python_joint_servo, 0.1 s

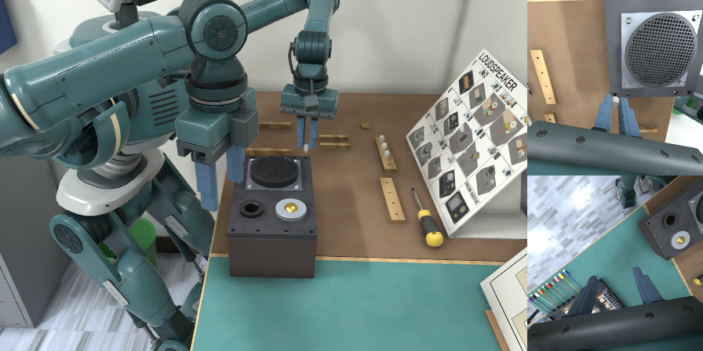R joints 143 61 -114 103 -60 106 45, 382 -311 309, 0 1 -100, 5 100 1, 56. L joints 115 32 -105 115 -71 80 -6, 375 90 154, 0 0 -100, -100 -9 0, 13. Torso joints 321. Base. Camera 610 -732 656, -31 76 -57, 93 38 0
right.servo_j([2.494, 1.056, -1.997, 1.805, -1.048, 1.854, 0.781])
right.gripper.move(0.056)
left.servo_j([2.011, 0.564, -1.831, 2.014, -1.239, 1.400, -0.102])
left.gripper.move(0.013)
torso.move(0.321)
base.move(0.000, 0.000, 0.000)

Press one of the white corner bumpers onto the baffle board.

left.servo_j([2.008, 0.565, -1.832, 2.016, -1.244, 1.396, -0.102])
left.gripper.move(0.000)
